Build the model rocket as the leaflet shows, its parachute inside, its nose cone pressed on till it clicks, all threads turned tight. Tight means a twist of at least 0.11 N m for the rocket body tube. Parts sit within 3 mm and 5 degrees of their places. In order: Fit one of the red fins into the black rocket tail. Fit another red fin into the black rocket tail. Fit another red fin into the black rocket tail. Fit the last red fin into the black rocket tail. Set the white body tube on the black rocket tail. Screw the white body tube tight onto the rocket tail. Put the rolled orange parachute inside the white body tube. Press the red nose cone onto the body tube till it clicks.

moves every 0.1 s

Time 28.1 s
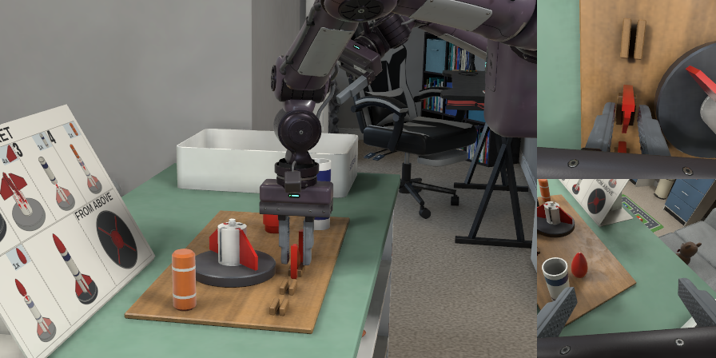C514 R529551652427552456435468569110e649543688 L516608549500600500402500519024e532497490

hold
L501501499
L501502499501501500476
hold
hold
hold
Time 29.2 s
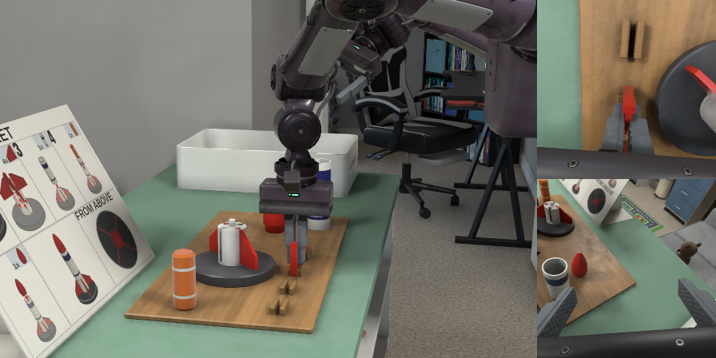C514 R529551652427552456435468569110e649543688 L516607549501600501402500520004e533496489

L491461503500517501500
L481453508500533500500e506469509
L469456513499542500500e503470521
L462467516499542500500e498483527
L469488513500528500500e494501521
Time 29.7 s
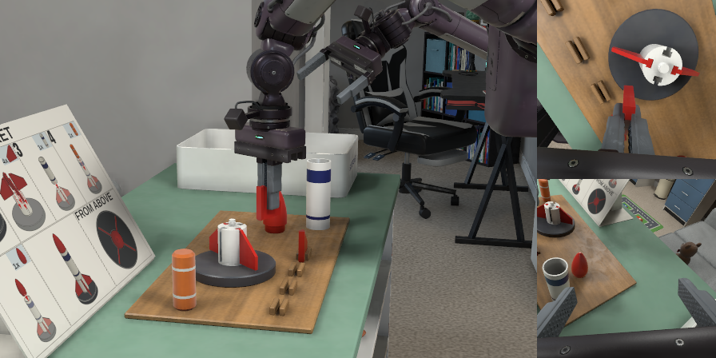C514 R529551652427552456436468569110e649543688 L502585554500600500430500571004e535483495

L482505507501513500500e493509513
L493507501e495507507
L499502499
hold
hold
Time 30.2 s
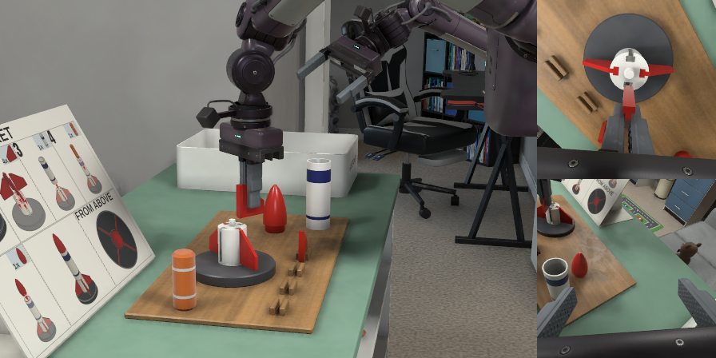C514 R529551651427552456435468569110e649543688 L497587556500600501438500579004e533485498

hold
hold
L501504498
L501508498500499500500
L501507498
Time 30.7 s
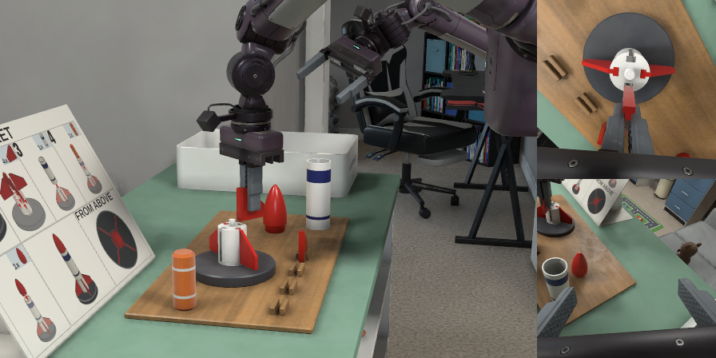C514 R529551652427552456435468569110e649543688 L497589556500600500438500578004e533486498

L501503499
L500500501
L499501502
L499501500500500500500
L500502499
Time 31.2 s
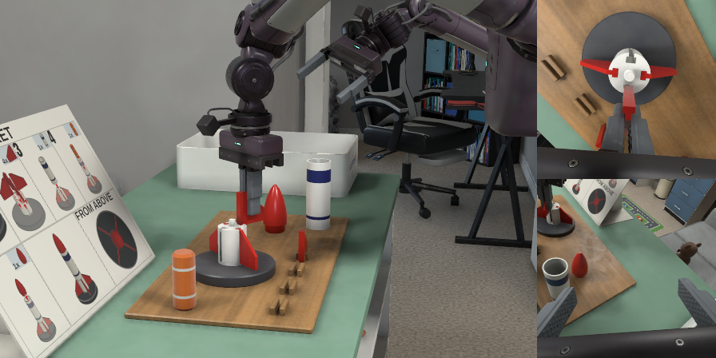C514 R529551652427552456435468569110e649543688 L497590557501600500437501578004e532487499

hold
hold
hold
L501509499
L501519499
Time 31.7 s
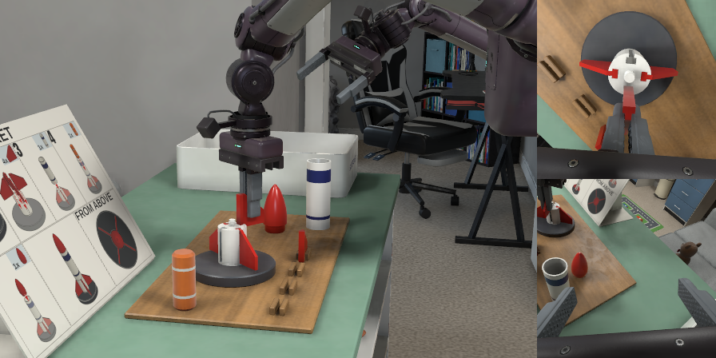C514 R529551652427552456435468569110e649543688 L497592557500600500437500578004e532488499

L500524499
L500523499
L500518499e495518504
L500513499500500500520e496517501
L500506499
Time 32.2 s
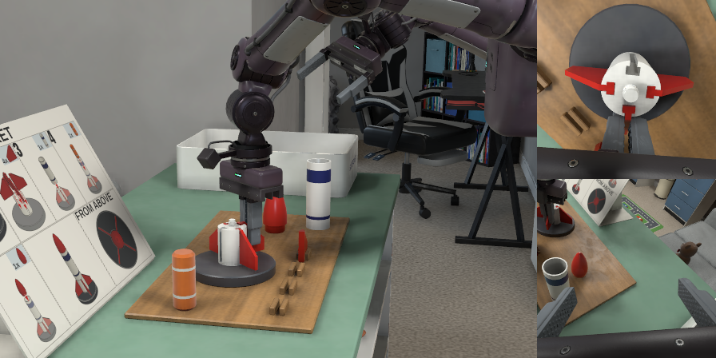C514 R529551652427552456435468569110e649543688 L497603557501600500437500578004e529497500

hold
hold
L502500499
hold
hold
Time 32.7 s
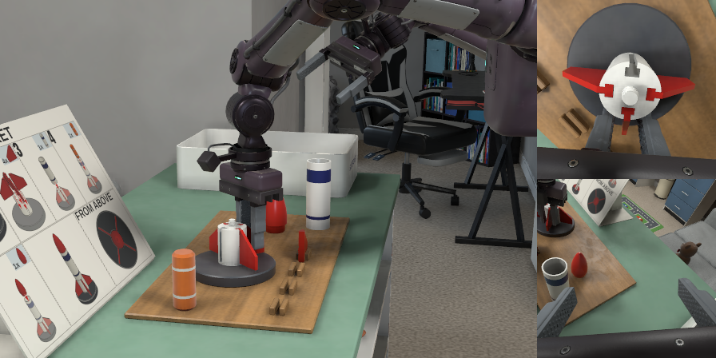C514 R529551652427552456435468569110e649543688 L497604557501600500437500578024e529497500

hold
L500489499
L501478499
L502465500500499500500
L506456501500497500500
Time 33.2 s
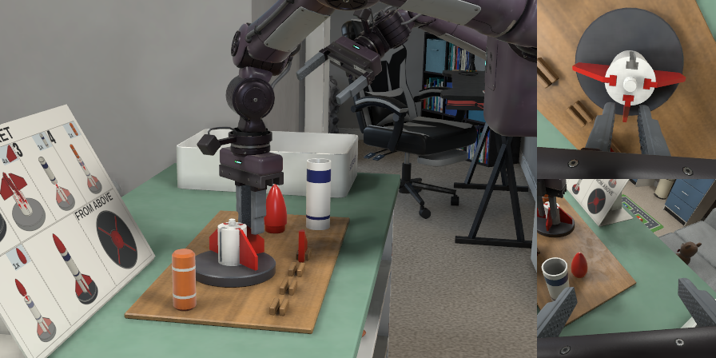C514 R529551652427552456435468569110e649543688 L497595557500600500437500578024e531493498

L518457508500487500500
L531468514500476500500e505487499
L540487519500471500500
L542507520500469500500
L533529515500470500500
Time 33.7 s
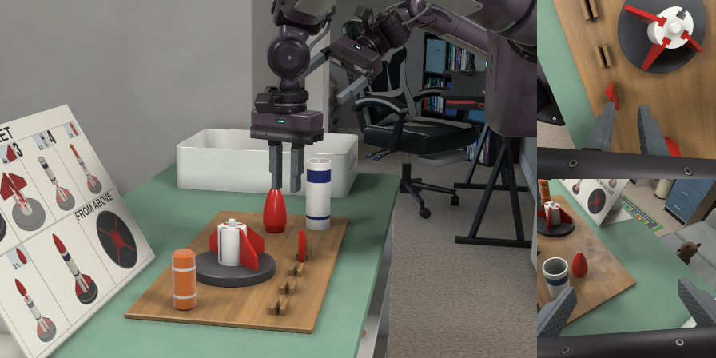C514 R529551652427552456435468569110e649543688 L514583565499600500410499544024e532489498

L520544509500473499500
L510547503500483499500e491528512
L504543500e494522510
L501533499
L501521499
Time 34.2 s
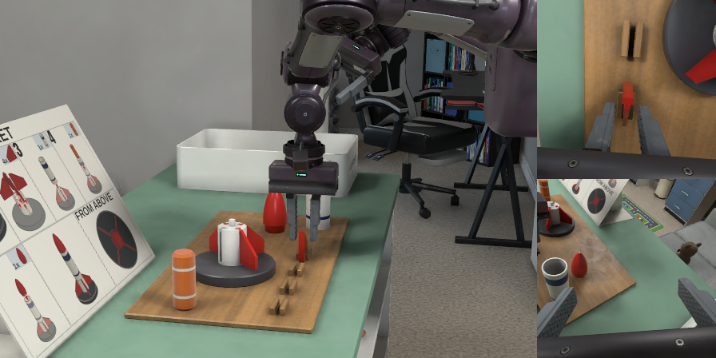C514 R529551652427552456435468569110e649543688 L519606568500600500402500519024e528502503

L501510499
hold
hold
hold
L500499499500500500476
hold
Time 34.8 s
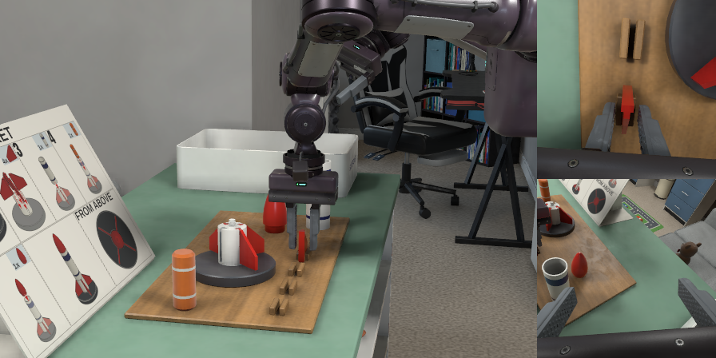C514 R529551652427552456435468569110e649543688 L519609568500600500402500520024e527504504

hold
L501499499
hold
hold
L500494499
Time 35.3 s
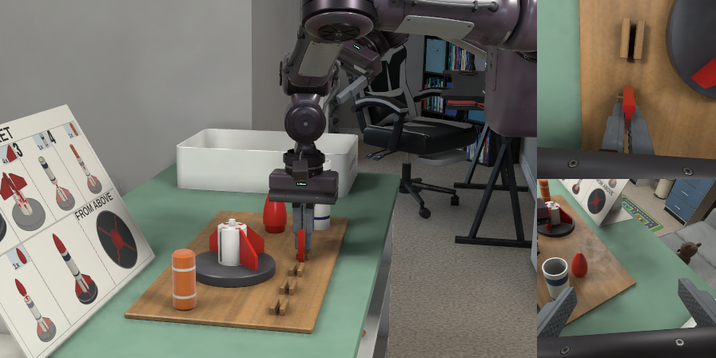C514 R529551652427552456435468569110e649543688 L519608568500600500402501520004e527504504

L500484499
L497474497501509501500
L491468493501525501500
L488471491500538500500e506474495
L488478490499546500500e506475499
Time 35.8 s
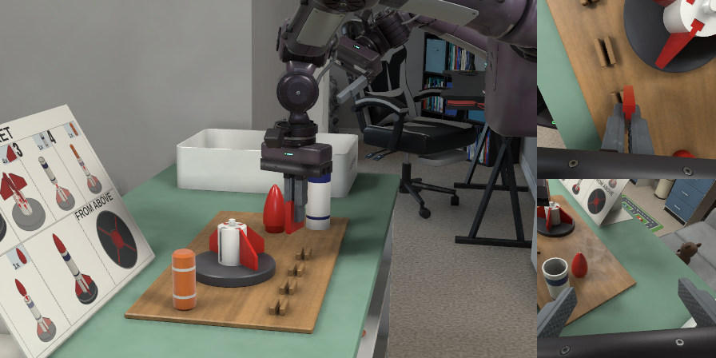C514 R529551652427552456435468569110e649543688 L515595565500600500419500559004e530494500

L487484491500550500500e506480500
L487487491500551500500e506482499
L486487490500551500500e506483500
L486488489500551500500e506483500
L485489489500551500500
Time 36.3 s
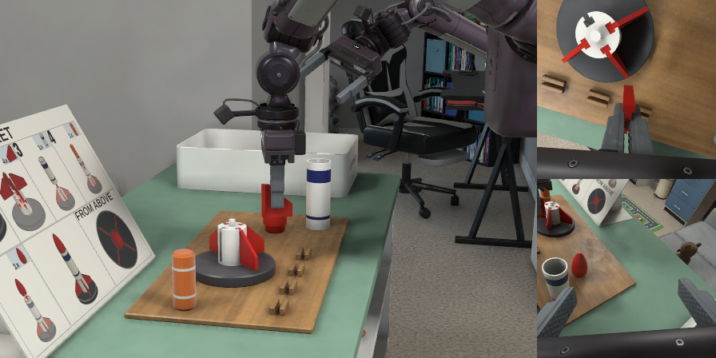C514 R529551652427552456435468569110e649543688 L507588560500600500504500600004e533484499

L485490489500551501500e503494498
L485491489500552501500e501501493
L485491489500552500500e500502495
L485491489500551500500e500502497
L484492489500551500500e500502497
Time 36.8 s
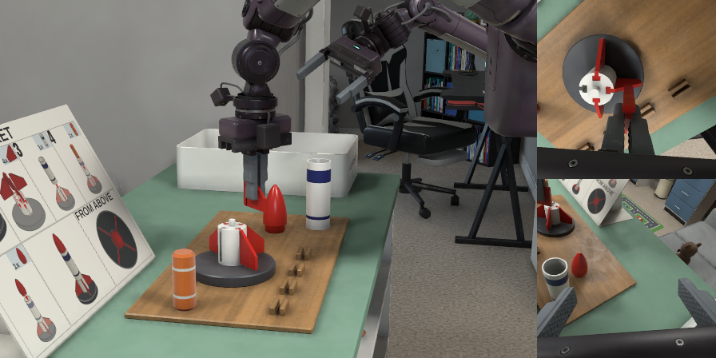C514 R529551652427552456435468569110e649543688 L498583555500600500585500552004e535482497

L484493488500552500500e500500499
L484493488500552500500e500501499
L484494489500551500500e500500501
L484496488500551500500e498504501
L482499487500551500500
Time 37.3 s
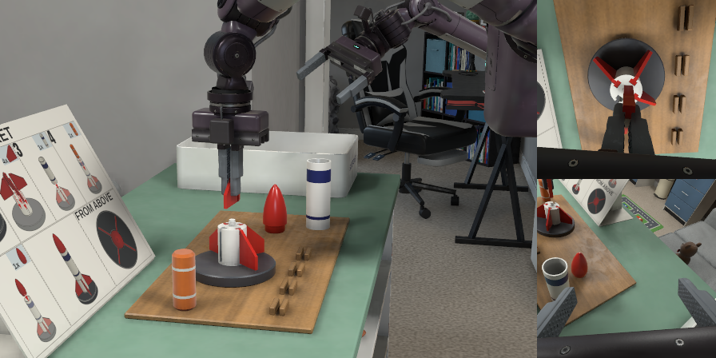C514 R529551652427552456435468569110e649543688 L489580549500600500591500458004e535483495

L480506486500548500500
L483511488500537501500
L491517493500520501500
L497515496500508501500
L500507498
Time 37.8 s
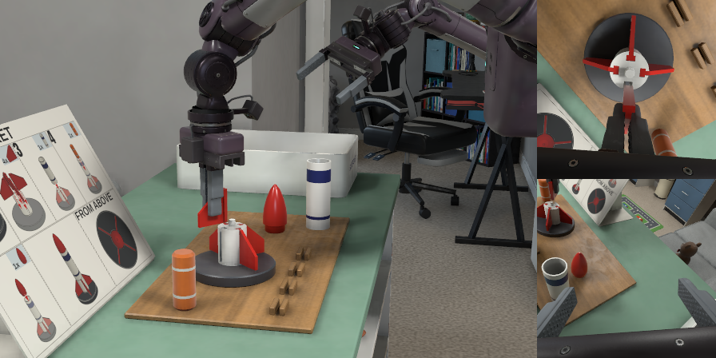C514 R529551652427552456435468569110e649543688 L482587544500600500562500422004e533484498

hold
hold
hold
L500503500500501499500
L500507500501502499500
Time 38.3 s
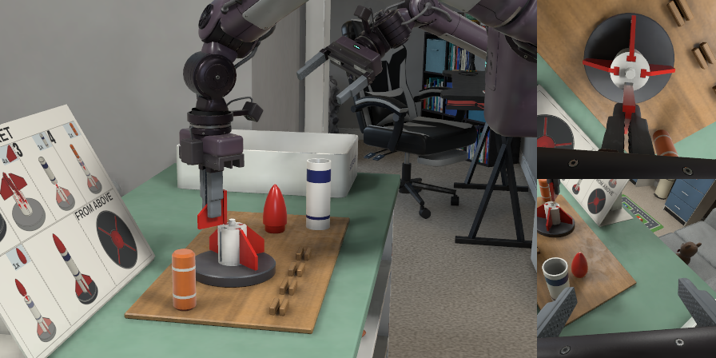C514 R529551652427552456435468569110e649543688 L482588545500600500562500421004e533485499

L500507500
L501503498
L502501497500500500500
L503501496
L502502497
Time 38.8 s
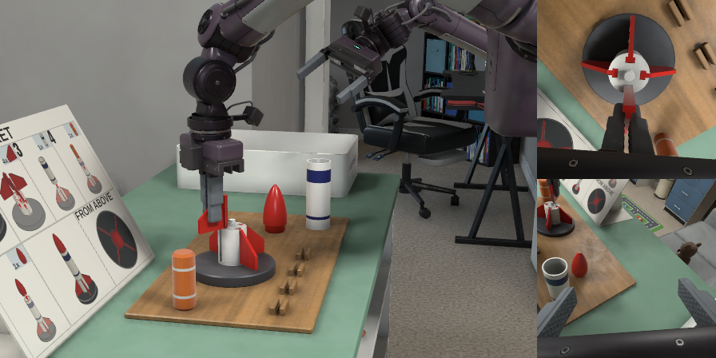C514 R529551652427552456435468569110e649543688 L482589545500600501561501421004e533486498

L500503499
L500502499
hold
hold
L501509499
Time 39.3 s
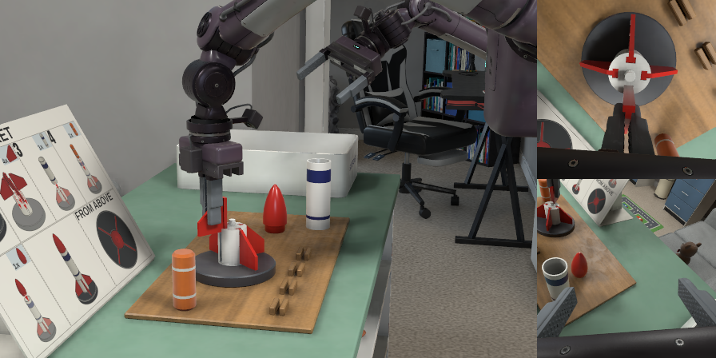C514 R529551652427552456435468569110e649543688 L482591545501600501561500421004e533486499

L501519499
L501523499
L501523499
L501519499
L501512499500500500520
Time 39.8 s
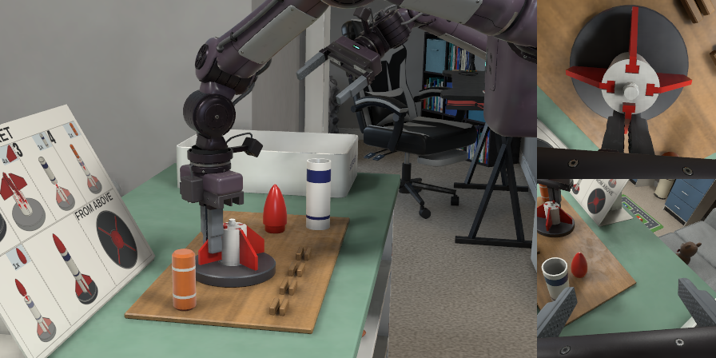C514 R529551652427552456435468569110e649543688 L482603545501600500561500421004e530493500

L501505499
L501502499
hold
hold
hold
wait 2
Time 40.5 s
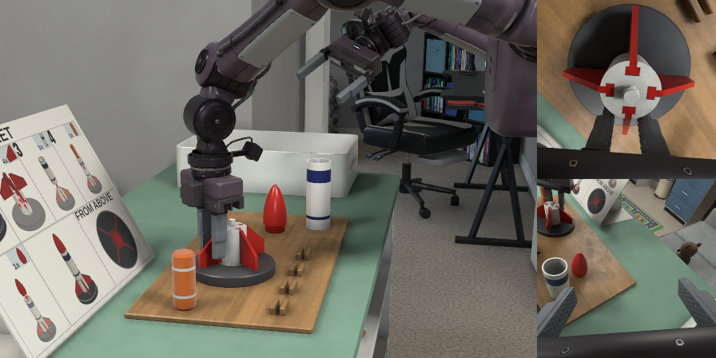C514 R529551652427552456435468569110e649543688 L482604545501600500561500421024e530494501

L501488499
L501476499
L501462500
L504453503500497500540
L513456516500485500540
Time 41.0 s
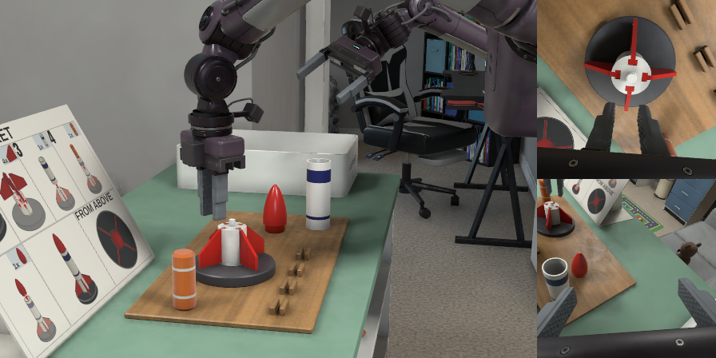C514 R529551652427552456435468569110e649543688 L483586546500600501565500424024e533485499

L522466529500470499540
L524477533500458499540
L523485531499451500540
L522490530499449500526
L522492530500448500500
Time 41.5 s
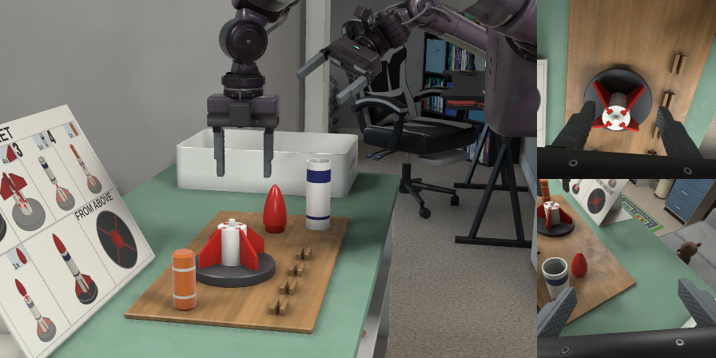C514 R529551652427552456435468569110e649543688 L496575565500600500600500499066e533484502

L522493530500448500500e497501518
L523493530500448500500e500494522
L523493531500448500500e502491523
L523494531501448500500e502492525
L522495530500448500500e503493526
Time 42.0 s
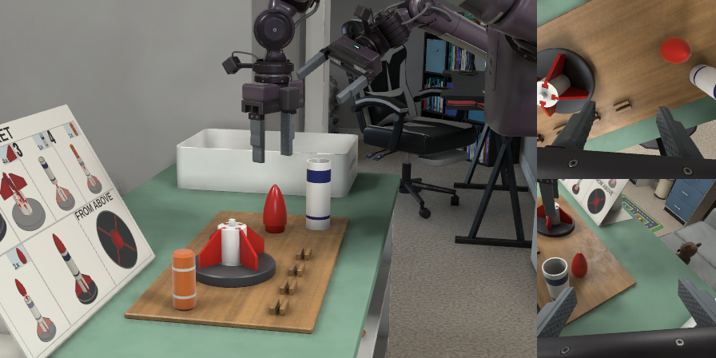C514 R529551652427552456435468569110e649543688 L507572582500600500555500583066e532482513

L522496530500448500500e503496527
L522496530500448500500e504497527
L523496530501447500500e505497527
L523497531501447500500e506498529
L524498532500450500500e507499532
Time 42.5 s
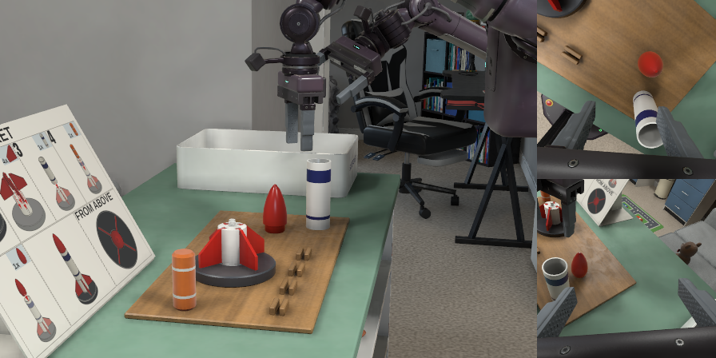C514 R529551652427552456435468569110e649543688 L519571600500600500460500591066e535479528

L526501536500459500500e507505535
L527507536500470500500e508508536
L518514523500483500500e507506526
L507517508e502507512
L501511499e499506504
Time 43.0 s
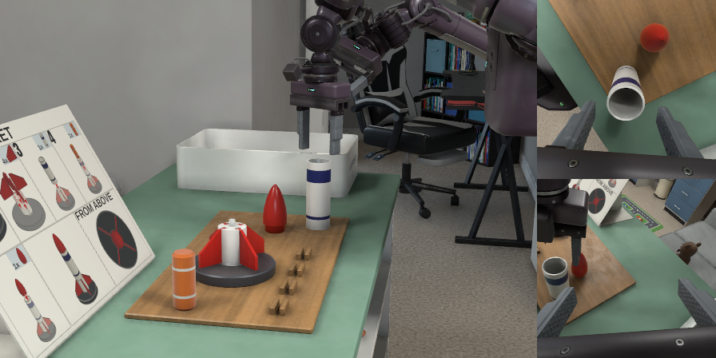C514 R529551652427552456435468569110e649543688 L528577613500600499428500570066e538482543

Le500502501
hold
L501499499
L501501499
L501507499
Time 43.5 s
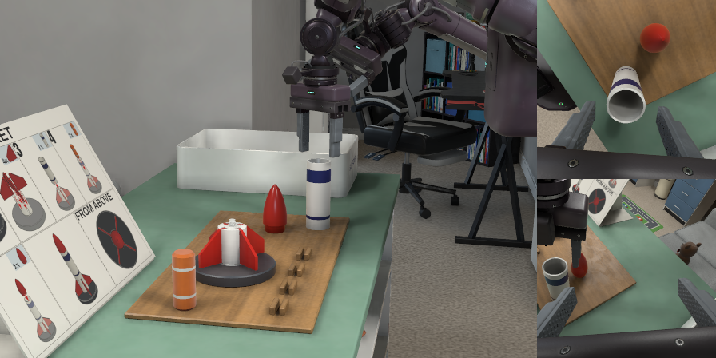C514 R529551652427552456435468569110e649543688 L528578613500600500429500570066e538483543

L501514499
L500521498
L501525499
L501521499
L501515498
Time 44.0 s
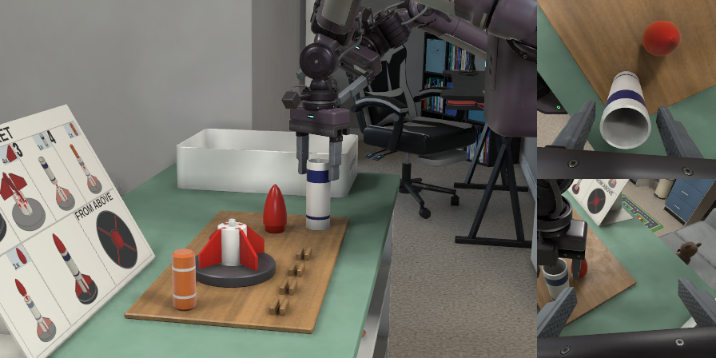C514 R529551652427552456435468569110e649543688 L528589613500600500429500570066e536489545

L501507499
L501501499
hold
L501500499500500500469
hold
L501499498
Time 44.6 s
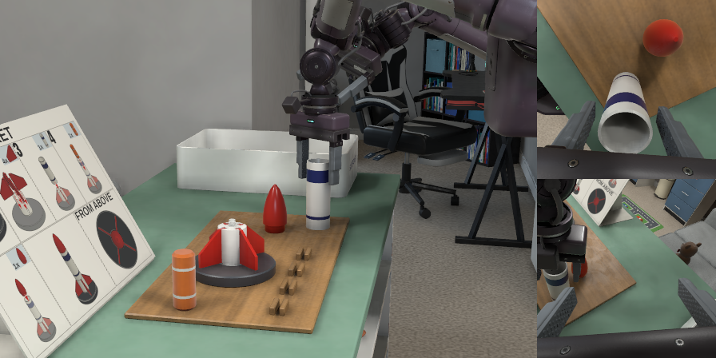C514 R529551652427552456435468569110e649543688 L528590613500600500429500570066e536490545

hold
hold
hold
hold
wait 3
L501489499
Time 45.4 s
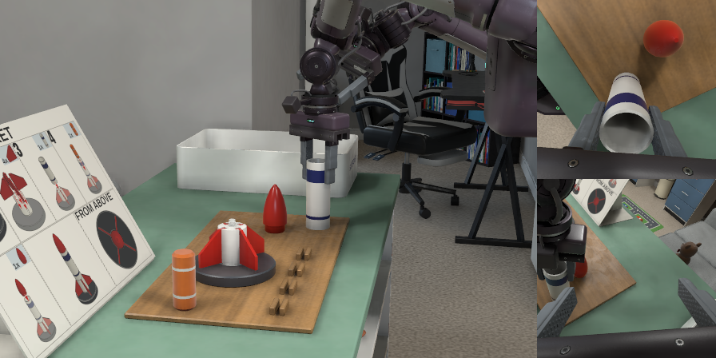C514 R529551652427552456435468569110e649543688 L528590613500600500429500570045e536490545

L500479497501499500500
L492473485501493500500
L483473471500485500500e496484473
L478475463500471500500
L477480459500458500500e492495464
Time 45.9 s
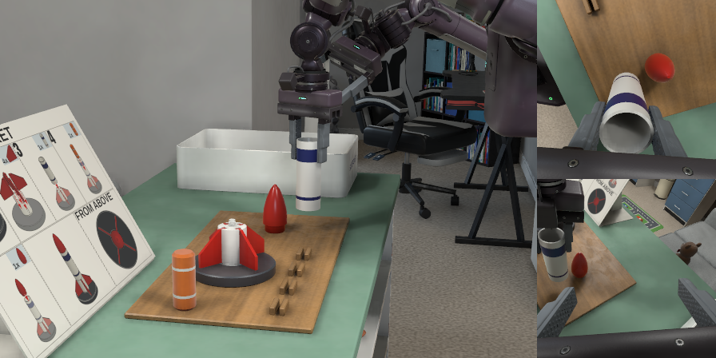C514 R529551652427552456435468569110e649543689 L521577603500600501413499550045e534483532

L476484459500452499500e496493466
L476485460500451499500e501488470
L477485460499451500500e502490471
L477486460499451500500e503492472
L476487459500450500500e504493473
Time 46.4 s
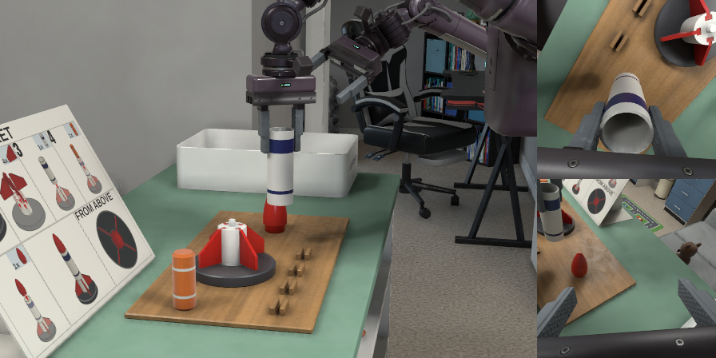C514 R529551652427552456435468569110e649543688 L508569581500600500409500459045e534478513

L476487459500451500500e506492474
L476488459500451500500e506494476
L476489459500452500500e504500477
L476493459500461500500e502505478
L476497461500472500500e501506482
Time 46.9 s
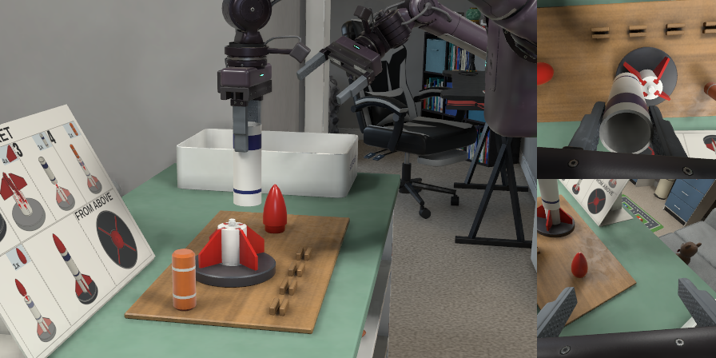C514 R529551652427552456435468569110e649543688 L495564558500600500474500404045e537477498

L484505473500485500500
L493511486
L499509495
hold
L501499499500500501500
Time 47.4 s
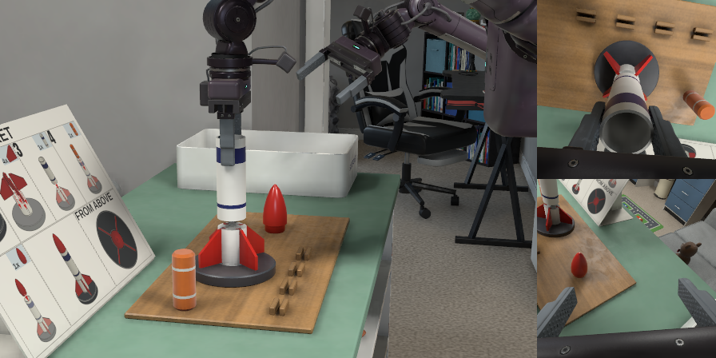C514 R529551652427552456435468569110e649543688 L490567551500600500487500401045e537480495

hold
L501499499500500500500
L501499499500500500506
L501501499500500499500
L501503499
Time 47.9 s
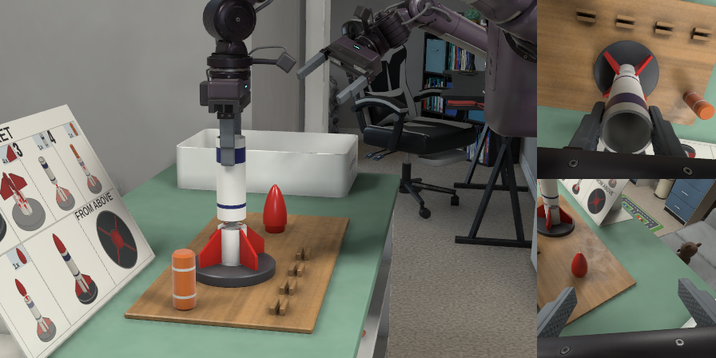C514 R529551652427552456435468569110e649543688 L490567551501600500487500401045e536480495

L501504499
L501504499
L501504499
L501503499
L500502499
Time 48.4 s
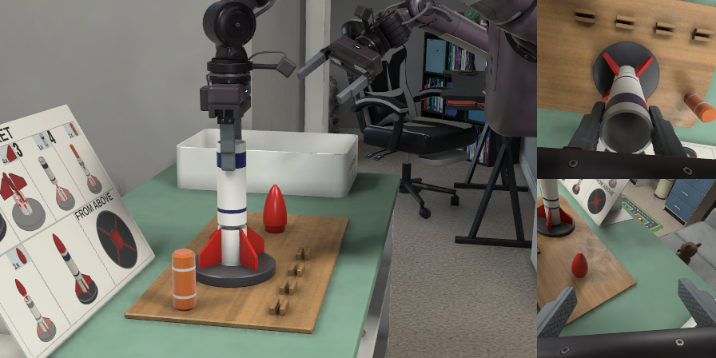C514 R529551652427552456435468569110e649543688 L490569551501600500487500401045e536481495

hold
hold
L500502499500524500500
L500502499501549500500e503491506
L500502499501558500500
L500502499501559500500
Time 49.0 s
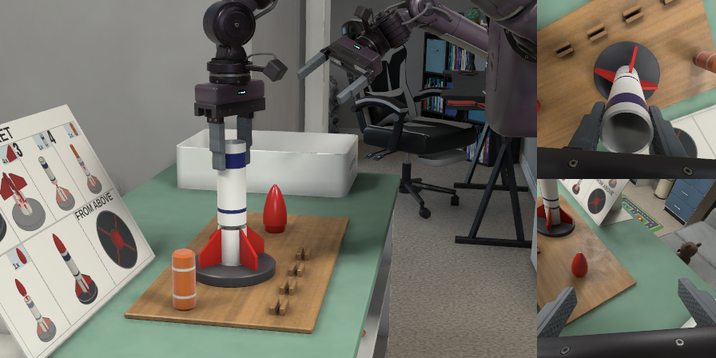C514 R529551652427552456435468569110e649543688 L490569550501600500427500432045e537477497

L500502499501559500500
L500502499501558500500e500498503
L501502499501558500500e498503501
L501502499501559500500e498503501
L501502499501559500500
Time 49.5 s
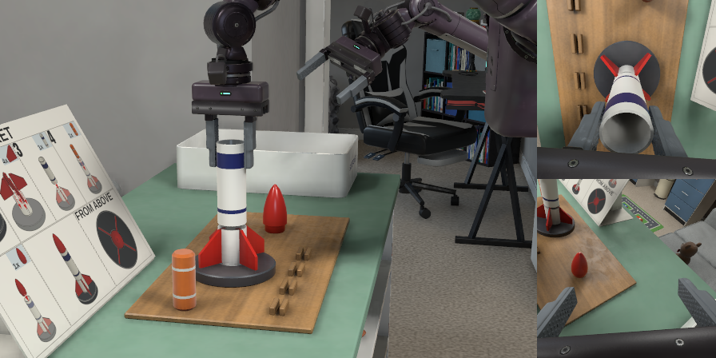C514 R529551652427552456435468569110e649543688 L490569550500600500407501536045e538476497

L501502499501559500500e498502502
L501502499501558500500e496506500
L501502499501559499500e497504501
L501502499501559499500e498503502
L501502499501559500500
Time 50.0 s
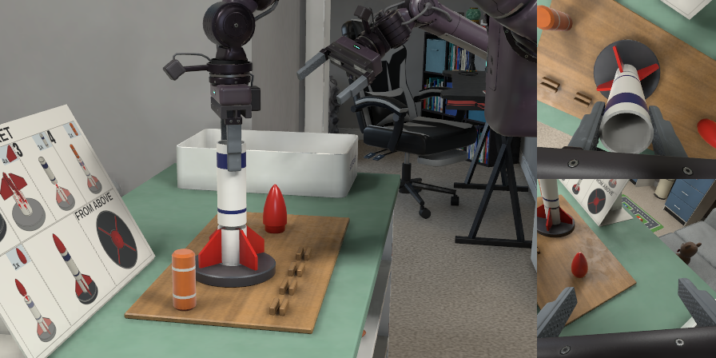C514 R529551652427552456435468569110e649543688 L490569551501600500490500600045e538476497

L500502499501558500500e498503502
L500502499501558500500
L501502499501559500500e498502501
L501502499501559500500e497505500
L500502499501559500500
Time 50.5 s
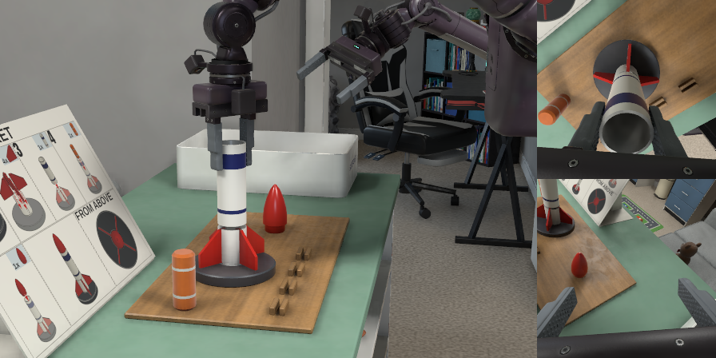C514 R529551652427552456435468569110e649543688 L490569551501600499585500553045e538476498

L501502499501559500500e499502501
L501502499501558499500
L501502499501559499510e498503501
L501502499501559499500
L501502499501554499500
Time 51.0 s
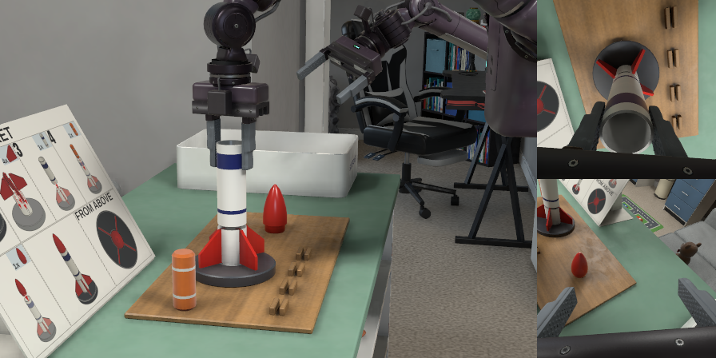C514 R529551652427552456435468569110e649543688 L490569551500600500586499448045e538475498

L501502499501534500500
hold
L500499499500502500500
hold
hold
